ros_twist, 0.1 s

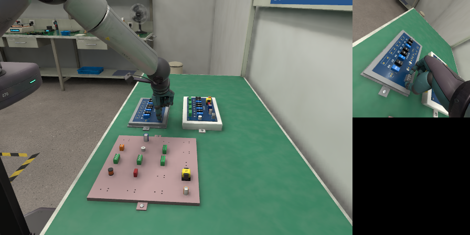R 543 218 29, 0 0 -100, 1 100 0, 15, tips 15 26 124, 15 67 125, 7 45 63, -10 43 56, -22 42 51. Base. Camera 646 -589 422, -4 89 -45, 100 6 2

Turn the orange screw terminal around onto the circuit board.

twist: {linear: {x: -0.025, y: -0.069, z: 0.088}, angular: {x: 0.00, y: 0.00, z: -0.71}}
gripper: {position: 0.016}
thumb: {thumb_x: 0.000, thumb_y: 0.000, thumb_z: 0.000}
index: {index_x: 0.000, index_y: 0.000, index_z: 0.000}
middle: {middle_x: -0.010, middle_y: -0.010, middle_z: 0.030}
ring: {ring_x: 0.000, ring_y: 0.000, ring_z: 0.000}
little: {little_x: 0.010, little_y: -0.020, little_z: 0.020}
cmd_vel: {linear: {x: 0.000, y: 0.000}, angular: {z: 0.00}}
